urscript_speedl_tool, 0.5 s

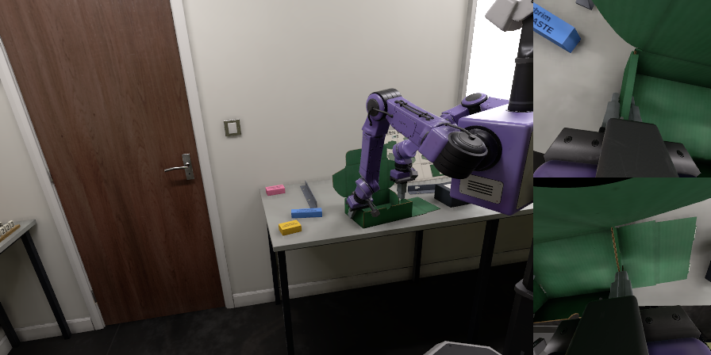R 541 621 1280, -1 100 0, 96 1 28, 0. L 316 669 1234, -14 85 50, 96 -1 28, 13. Base. Camera 695, -3 35 94, 100 10 0

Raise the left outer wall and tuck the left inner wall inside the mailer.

speedl(in_tool([0.000, 0.000, 0.000, 0.00, 0.00, 0.00]), a=5) # right
rq_move(255) # right
speedl(in_tool([-0.018, 0.000, 0.028, 0.01, 0.00, 0.01]), a=5) # left
rq_move(230) # left
set_base([0.000, 0.000, 0.000])
